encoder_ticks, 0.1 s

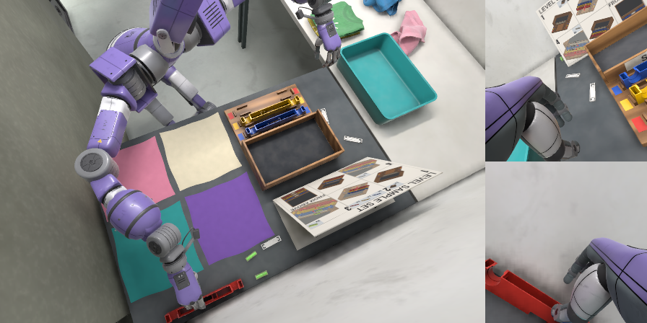R joints 142 63 -105 63 -126 38 -130, 726 -559 83, 39 -21 -90, 79 -42 44, 21, tips 15 21 124, 15 72 126, 6 43 74, -10 40 66. L joints -14 104 72 98 99 -64 3, 568 360 132, 8 -3 -100, -94 32 -9, 30, tips 15 -24 124, 21 -70 125, 5 -69 126, -12 -69 122. Torso joints 212. Base. Camera 717 -390 933, -16 27 -95, 79 61 4
3663,2760,857,2765,613,2477,566,21,15,21,124,15,72,126,6,43,74,-10,40,66,1888,3227,2864,3163,3172,1317,2087,30,15,-24,124,21,-70,125,5,-69,126,-12,-69,122,212,0,0,2048

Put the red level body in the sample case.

3663,2760,857,2765,613,2478,566,22,15,21,125,15,72,126,6,43,73,-10,40,65,1889,3229,2863,3157,3172,1314,2085,30,15,-24,124,21,-70,125,5,-69,126,-12,-69,122,212,0,0,2048
